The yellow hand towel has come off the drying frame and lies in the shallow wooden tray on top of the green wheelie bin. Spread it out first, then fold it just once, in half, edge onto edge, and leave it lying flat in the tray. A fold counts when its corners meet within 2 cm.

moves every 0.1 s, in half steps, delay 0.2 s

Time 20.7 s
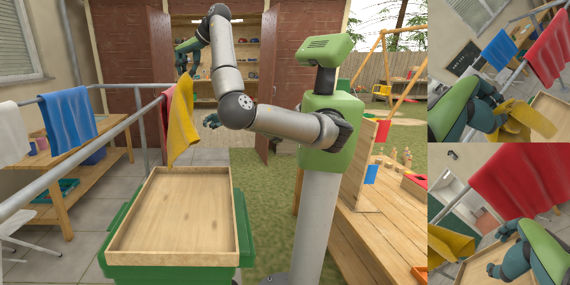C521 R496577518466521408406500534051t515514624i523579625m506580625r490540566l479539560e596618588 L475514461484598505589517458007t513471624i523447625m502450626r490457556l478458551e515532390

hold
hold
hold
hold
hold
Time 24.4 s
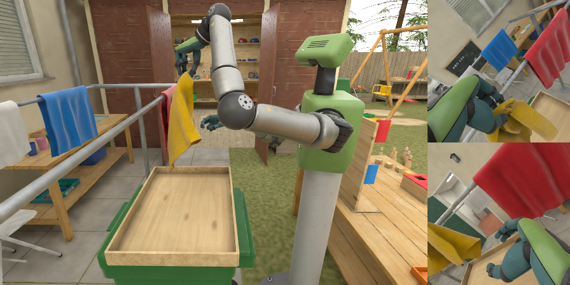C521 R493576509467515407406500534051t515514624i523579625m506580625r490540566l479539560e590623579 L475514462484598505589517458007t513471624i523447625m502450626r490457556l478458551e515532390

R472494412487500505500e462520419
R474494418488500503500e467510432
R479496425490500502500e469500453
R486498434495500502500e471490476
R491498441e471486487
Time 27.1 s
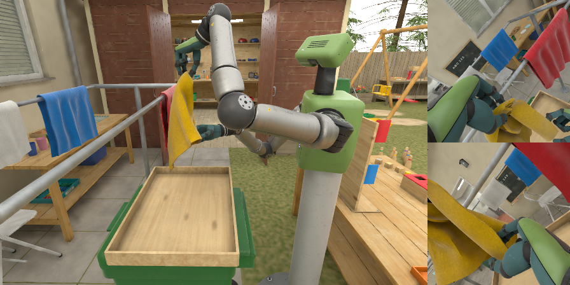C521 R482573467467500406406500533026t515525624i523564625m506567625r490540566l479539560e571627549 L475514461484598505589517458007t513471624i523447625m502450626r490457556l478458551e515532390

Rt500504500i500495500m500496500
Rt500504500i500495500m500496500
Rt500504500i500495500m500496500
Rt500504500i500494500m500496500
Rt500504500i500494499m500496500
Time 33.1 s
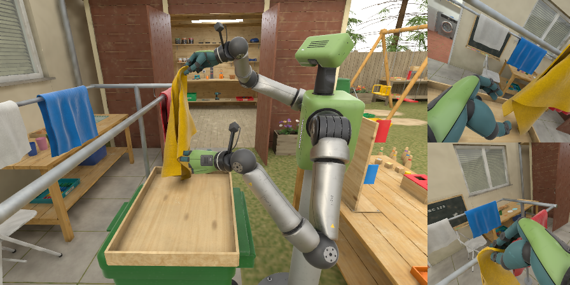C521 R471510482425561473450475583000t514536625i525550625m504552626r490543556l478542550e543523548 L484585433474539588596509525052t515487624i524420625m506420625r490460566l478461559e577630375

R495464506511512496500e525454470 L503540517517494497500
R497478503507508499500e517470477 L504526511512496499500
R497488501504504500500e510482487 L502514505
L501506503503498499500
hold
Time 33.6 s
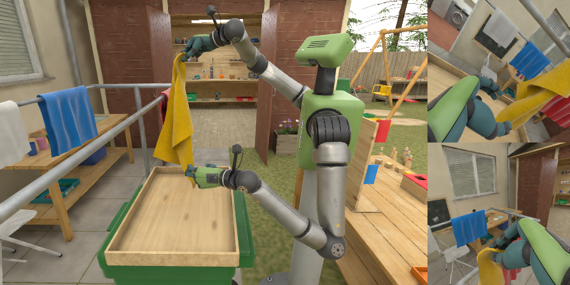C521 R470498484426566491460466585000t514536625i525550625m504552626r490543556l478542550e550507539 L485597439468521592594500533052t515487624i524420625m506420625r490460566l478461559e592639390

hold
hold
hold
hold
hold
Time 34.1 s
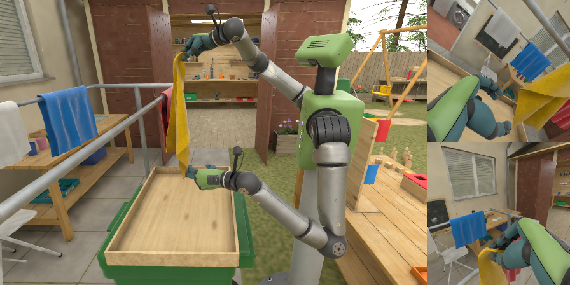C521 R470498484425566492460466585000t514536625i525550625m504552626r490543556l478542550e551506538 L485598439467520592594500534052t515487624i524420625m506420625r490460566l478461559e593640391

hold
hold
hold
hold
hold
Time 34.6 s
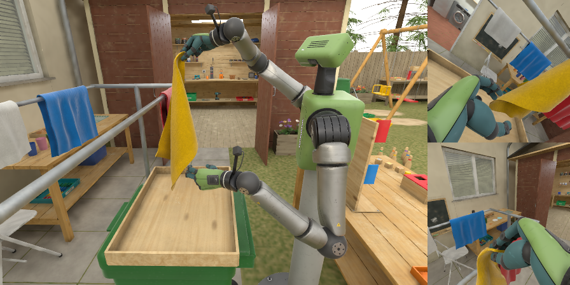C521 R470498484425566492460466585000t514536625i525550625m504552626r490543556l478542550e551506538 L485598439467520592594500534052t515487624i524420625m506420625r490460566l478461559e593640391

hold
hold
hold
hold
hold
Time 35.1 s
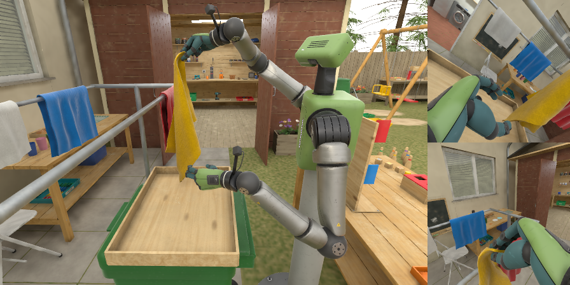C521 R470498484425566492460466585000t514536625i525550625m504552626r490543556l478542550e551506538 L485598439467520592594500534052t515487624i524420625m506420625r490460566l478461559e593640391

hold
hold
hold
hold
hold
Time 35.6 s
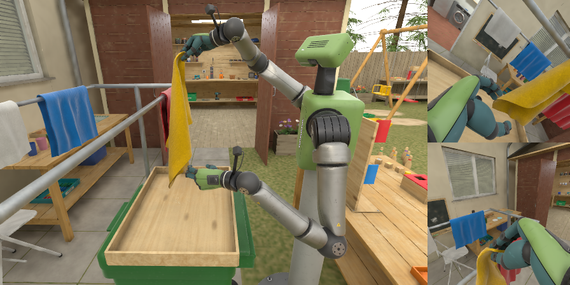C521 R470498484425566492460466585000t514536625i525550625m504552626r490543556l478542550e551506538 L485598439467520592594500534052t515487624i524420625m506420625r490460566l478461559e593640391

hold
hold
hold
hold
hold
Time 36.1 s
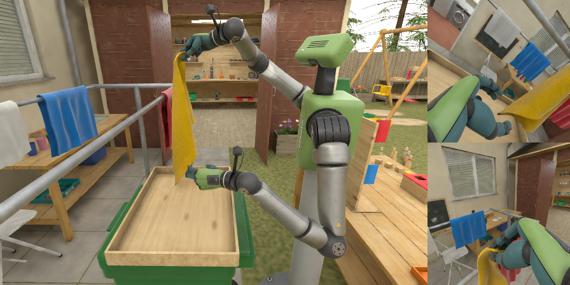C521 R470498484425566492460466585000t514536625i525550625m504552626r490543556l478542550e551506538 L485598439467520592594500534052t515487624i524420625m506420625r490460566l478461559e593640391

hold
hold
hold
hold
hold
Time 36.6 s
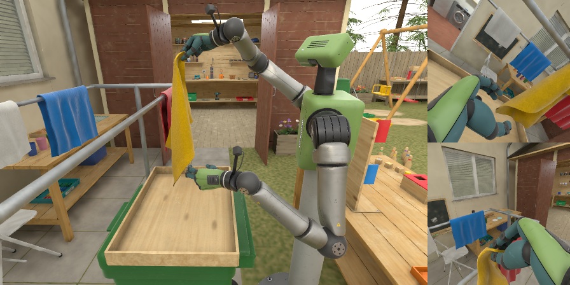C521 R470498484425566492460466585000t514536625i525550625m504552626r490543556l478542550e551506538 L485598439467520592594500534052t515487624i524420625m506420625r490460566l478461559e593640391

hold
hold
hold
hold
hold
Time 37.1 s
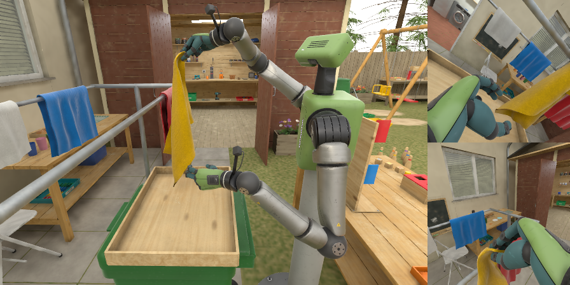C521 R470498484425566492460466585000t514536625i525550625m504552626r490543556l478542550e551506538 L485598439467520592594500534052t515487624i524420625m506420625r490460566l478461559e593640391

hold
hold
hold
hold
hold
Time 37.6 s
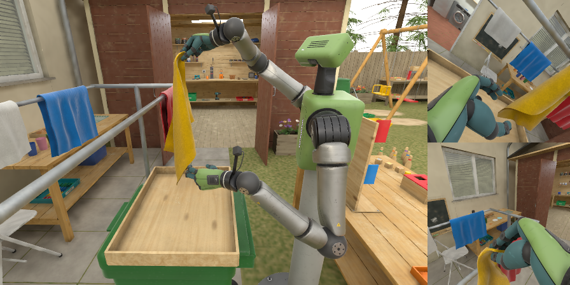C521 R470498484425566492460466585000t514536625i525550625m504552626r490543556l478542550e551506538 L485598439467520592594500534052t515487624i524420625m506420625r490460566l478461559e593640391

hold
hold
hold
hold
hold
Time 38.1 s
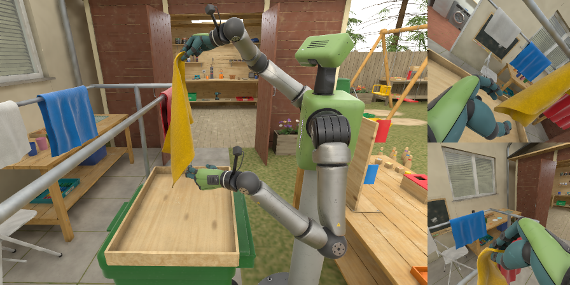C521 R470498484425566492460466585000t514536625i525550625m504552626r490543556l478542550e551506538 L485598439467520592594500534052t515487624i524420625m506420625r490460566l478461559e593640391

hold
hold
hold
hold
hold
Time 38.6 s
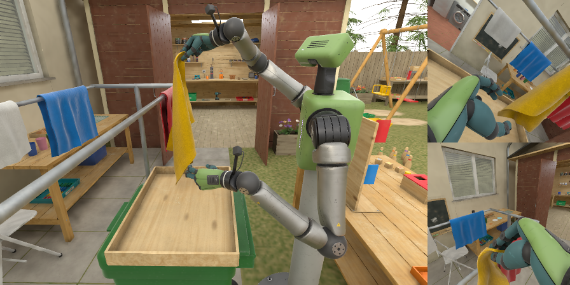C521 R470498484425566492460466585000t514536625i525550625m504552626r490543556l478542550e551506538 L485598439467520592594500534052t515487624i524420625m506420625r490460566l478461559e593640391

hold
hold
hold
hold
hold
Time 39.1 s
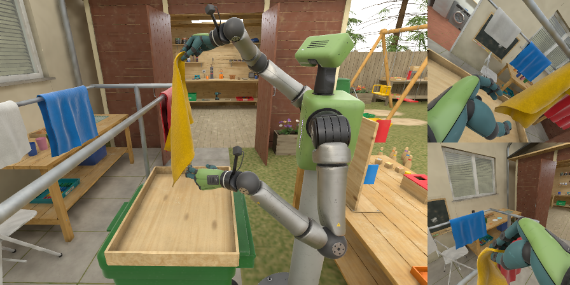C521 R470498484425566492460466585000t514536625i525550625m504552626r490543556l478542550e551506538 L485598439467520592594500534052t515487624i524420625m506420625r490460566l478461559e593640391

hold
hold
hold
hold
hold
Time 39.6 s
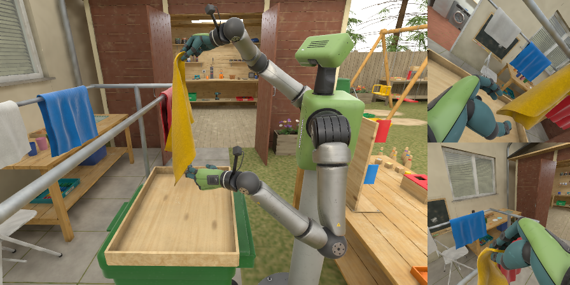C521 R470498484425566492460466585000t514536625i525550625m504552626r490543556l478542550e551506538 L485598439467520592594500534052t515487624i524420625m506420625r490460566l478461559e593640391

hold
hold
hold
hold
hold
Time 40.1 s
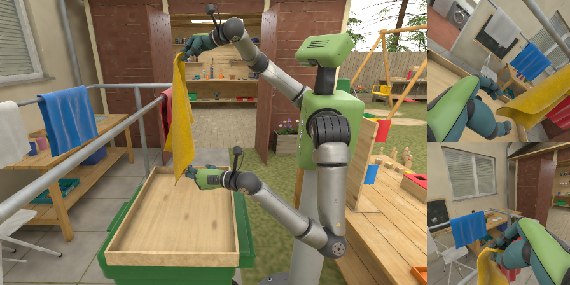C521 R470498484425566492460466585000t514536625i525550625m504552626r490543556l478542550e551506538 L485598439467520592594500534052t515487624i524420625m506420625r490460566l478461559e593640391

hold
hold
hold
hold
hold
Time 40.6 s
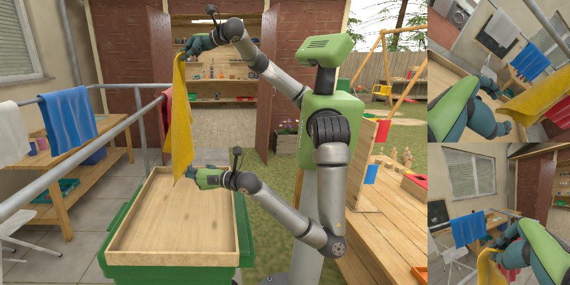C521 R470498484425566492460466585000t514536625i525550625m504552626r490543556l478542550e551506538 L485598439467520592594500534052t515487624i524420625m506420625r490460566l478461559e593640391

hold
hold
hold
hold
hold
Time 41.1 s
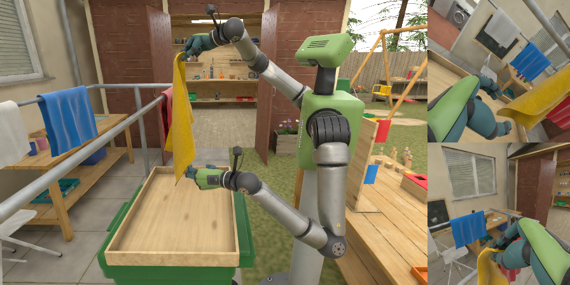C521 R470498484425566492460466585000t514536625i525550625m504552626r490543556l478542550e551506538 L485598439467520592594500534052t515487624i524420625m506420625r490460566l478461559e593640391

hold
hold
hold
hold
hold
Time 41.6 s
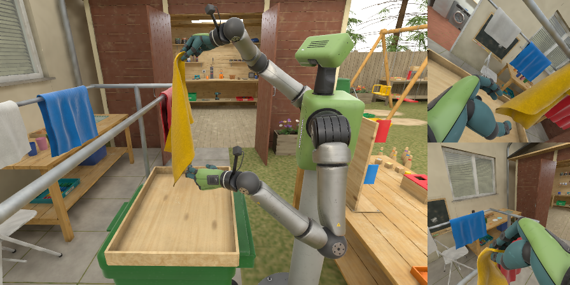C521 R470498484425566492460466585000t514536625i525550625m504552626r490543556l478542550e551506538 L485598439467520592594500534052t515487624i524420625m506420625r490460566l478461559e593640391

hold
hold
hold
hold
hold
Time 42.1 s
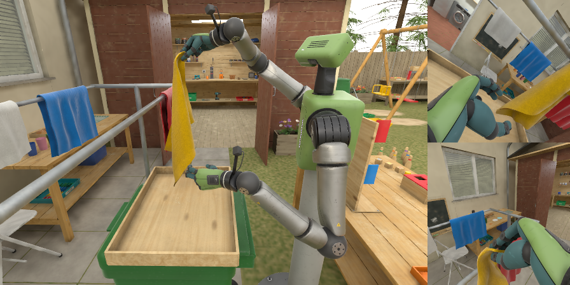C521 R470498484425566492460466585000t514536625i525550625m504552626r490543556l478542550e551506538 L485598439467520592594500534052t515487624i524420625m506420625r490460566l478461559e593640391

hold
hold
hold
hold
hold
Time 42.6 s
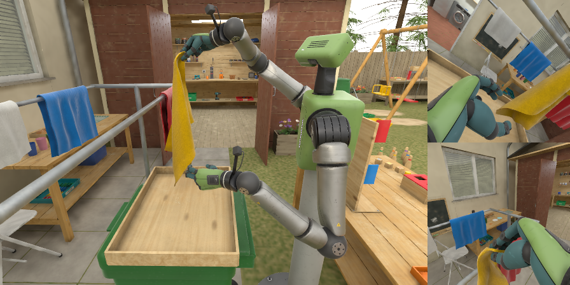C521 R470498484425566492460466585000t514536625i525550625m504552626r490543556l478542550e551506538 L485598439467520592594500534052t515487624i524420625m506420625r490460566l478461559e593640391

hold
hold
R500500500502498501500
R502498501510488502500e513486519
R504498500519476502500e521480536
R505498502523472502500e516490542
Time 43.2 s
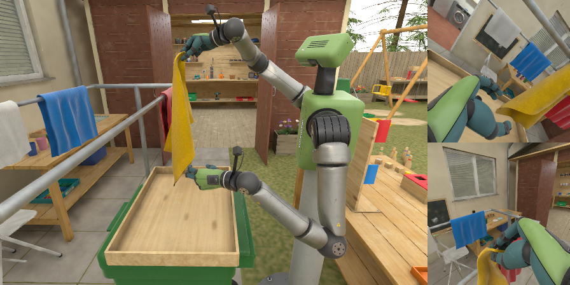C521 R470498484425566492459464584000t514536625i525550625m504552626r490543556l478542550e551506538 L485598439467520592594500534052t515487624i524420625m506420625r490460566l478461559e593640391

R504500500525472503500e511498544
R504500500524472504500
R504498500524470504500
R504498502526470505500
R504498500524470504500
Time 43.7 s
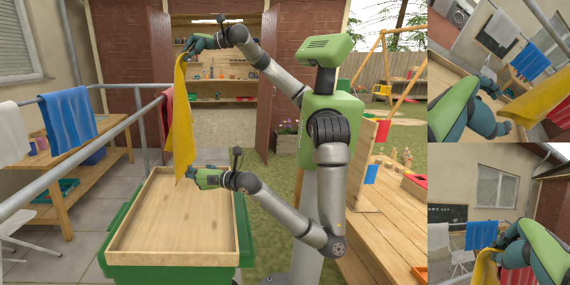C521 R471498484426566488441446560000t514536626i525550625m504552626r490543556l478542550e555504549 L485598439467520592594500534052t515487624i524420625m506420625r490460566l478461559e593640391

R504498500524470506500
R504498500524472506500
R504500500524472506500
R504500500524470506500
R504498502524470506500
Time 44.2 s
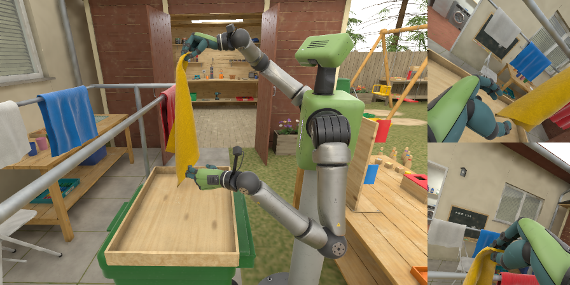C521 R472497483427566483432432528000t514536626i525550625m504552626r490543556l478542550e557506560 L485598439467520592594500534052t515487624i524420625m506420625r490460566l478461559e593640391

R504498500524472506500
R504498500524472506500
R504498500524470506500
R504498502525470509500
R504500500525470509500
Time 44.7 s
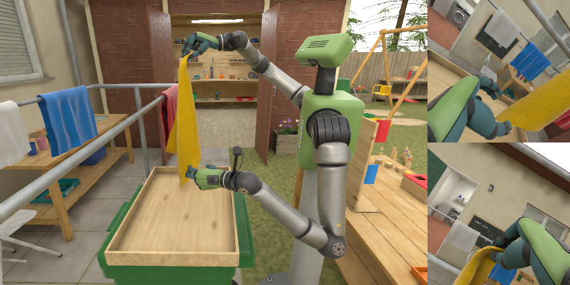C521 R473497483428566479434426493000t515536626i525550625m504552626r490543556l478542550e559510569 L485598439467520592594500534052t515487624i524420625m506420625r490460566l478461559e593640391

R505500498523472508500
R503498499523472508500
R503498499525470509500
R504500502525470509500
R505500502523470508500
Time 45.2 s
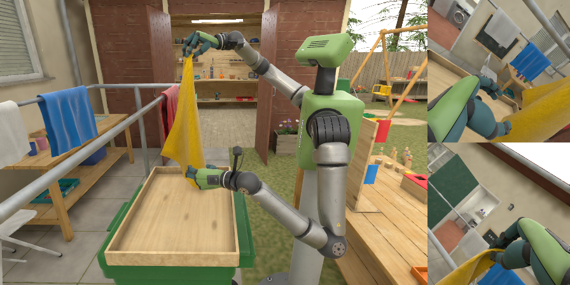C521 R475497483429566475446426459000t515536626i525550625m504552626r490543556l478542550e562512575 L485598439467520592594500534052t515487624i524420625m506420625r490460566l478461559e593640391

R504498500523472508500
R503498497524470511500
R505498498524470511500
R504500500524470511500
R504500500524470511500
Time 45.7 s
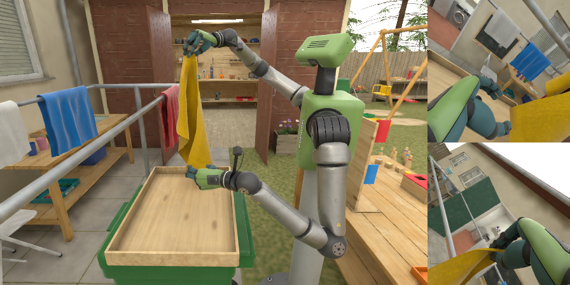C521 R476496483431566470470436429000t515535626i525550625m504552626r490543556l478542550e560517577 L485598439467520592594500534052t515487624i524420625m506420625r490460566l478461559e593640391

R504500500524472511500
R505500498524472511500
R505500498524470511500
R503498499523470513500
R504498500523472513500
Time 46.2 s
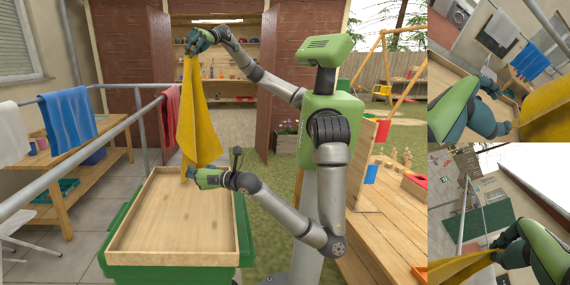C521 R477496482433566466495450413000t515535626i525549625m504552626r490543556l478542550e554522574 L485598439467520592594500534052t515487624i524420625m506420625r490460566l478461559e593640391

R504498500523472513500e488494473
R504498500523470513500e490490469
R504498500523470513500e493484468
R505498498523472513500e493480466
R504498500520472514500e494480464
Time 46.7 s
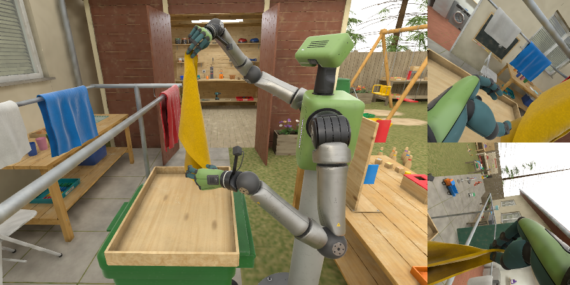C521 R478496482435566462525471407000t515535626i525549625m504552626r490543556l478542550e550523566 L485598439467520592594500534052t515487624i524420625m506420625r490460566l478461559e593640391

R503498499520472514500
R503498499522472514500
R505498498522472514500
R504500500522472514500
R504498500522472514500
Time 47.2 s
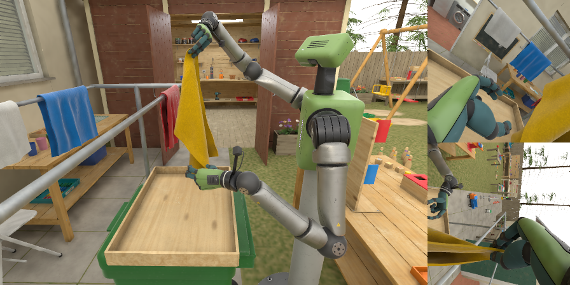C521 R480495482437566458551494414000t516535626i525549625m504552626r490543556l478542550e548518556 L485598439467520592594500534052t515487624i524420625m506420625r490460566l478461559e593640391

R504498500520472514500
R503498499512484508500
hold
hold
hold
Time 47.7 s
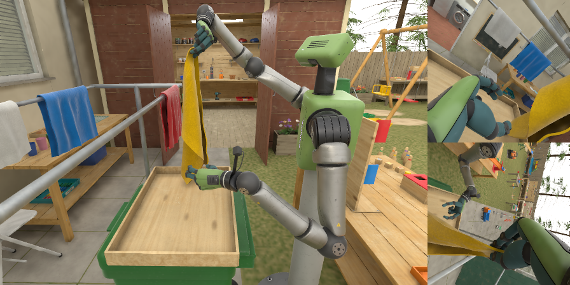C521 R481495481440566456568513427000t516535626i525549625m504552626r490543556l478542550e548512544 L485598439467520592594500534052t515487624i524420625m506420625r490460566l478461559e593640391

hold
hold
hold
hold
hold
